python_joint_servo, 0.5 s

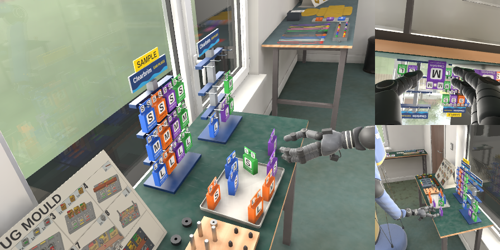R joints 33 60 -109 96 61 -12 -31, 632 -395 40, 94 24 -26, -25 97 -3, 67, tips 0 -46 176, 15 44 178, -15 44 178. Torso joints 918. Base. Camera 324 494 692, 57 -65 -50, -80 -59 -13
arm.servo_j([0.570, 1.040, -1.903, 1.672, 1.068, -0.215, -0.544])
arm.gripper.move(0.067)
arm.move_thumb(0.000, -0.046, 0.176)
arm.move_index(0.015, 0.044, 0.178)
arm.move_middle(-0.015, 0.044, 0.178)
torso.move(0.918)
base.move(0.000, 0.000, 0.000)

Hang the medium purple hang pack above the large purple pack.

arm.servo_j([0.516, 0.986, -1.873, 1.617, 1.171, -0.229, -0.518])
arm.gripper.move(0.068)
arm.move_thumb(0.000, -0.045, 0.176)
arm.move_index(0.015, 0.045, 0.178)
arm.move_middle(-0.015, 0.045, 0.178)
